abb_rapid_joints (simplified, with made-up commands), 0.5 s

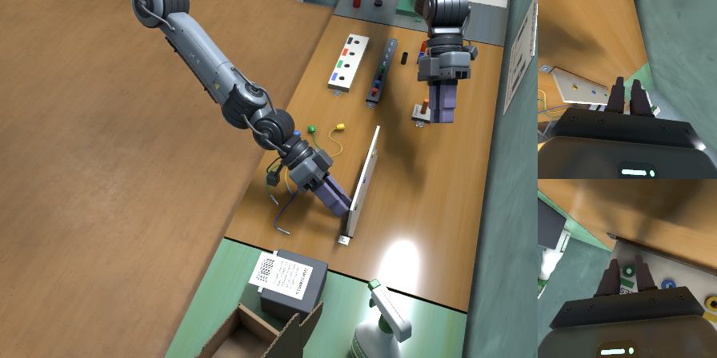R joints 13 23 -44 77 -10 -10 -10, 549 -61 47, 67 54 -51, -74 45 -50, 28. L joints -19 2 -11 120 1 -57 -66, 459 160 167, 69 -14 -71, 71 31 63, 16. Torso joints 786. Camera 1090 -288 888, -60 9 -79, 18 98 -3
T_ROB_R: MoveAbsJ [12.8,23.1,-44.1,77.3,-9.7,-10.0,-9.5], v10, fine, tool0;
T_ROB_R: g_MoveTo 28.5;
T_ROB_L: MoveAbsJ [-18.6,2.2,-10.7,120.5,1.3,-56.7,-66.1], v10, fine, tool0;
T_ROB_L: g_MoveTo 15.5;
Set_torso [785.8];

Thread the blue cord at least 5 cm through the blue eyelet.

T_ROB_R: MoveAbsJ [13.2,26.2,-40.2,85.8,-20.6,-30.6,2.2], v80, fine, tool0;
T_ROB_L: MoveAbsJ [-15.3,2.7,-5.3,111.2,-21.8,-45.7,-60.5], v100, fine, tool0;
